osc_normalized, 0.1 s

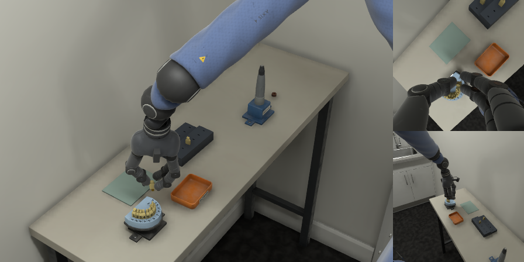R 708 149 123, 20 -3 -98, -57 -82 -9, 6, tips 0 -15 177, 15 12 177, -15 14 178. Base. Camera -181 796 1126, 59 -52 -62, -67 -75 0

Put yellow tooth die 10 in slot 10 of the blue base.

[-0.019, 0.026, -0.042, -0.002, -0.002, 0.163, 1.00, 0.000, 0.000, 0.000, 0.000, 0.000, 0.000, 0.000, 0.000, 0.000, 0.000, 0.000, 0.000]
